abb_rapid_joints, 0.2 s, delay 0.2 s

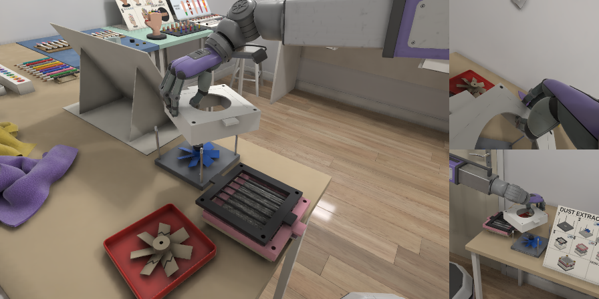R joints 4 81 152 55 -70 -86, 725 112 942, 11 27 -96, 38 88 30, 16, tips 16 36 120, 21 68 122, 4 65 123, -13 65 119, -28 68 108. Torso joints 695. Base. Camera 391 517 1216, 40 -71 -58, -85 -52 5
MoveAbsJ [4.3,81.5,151.8,55.0,-69.7,-85.5], vmax, fine, tool0;
g_MoveTo 15.7;
Set_thumb [15.6,35.5,120.5];
Set_index [21.0,67.7,122.1];
Set_middle [3.9,64.7,122.5];
Set_ring [-12.5,64.9,118.6];
Set_little [-27.8,68.4,107.8];
Set_torso [694.6];
Set_base [0.0,0.0,0.0];

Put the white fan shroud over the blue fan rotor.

MoveAbsJ [4.5,82.2,205.9,54.7,-83.6,-94.2], vmax, fine, tool0;
g_MoveTo 0.6;
Set_thumb [15.0,58.6,110.5];
Set_index [20.7,58.8,120.4];
Set_middle [4.9,44.8,112.6];
Set_ring [-12.3,61.2,117.6];
Set_little [-27.8,68.8,107.7];
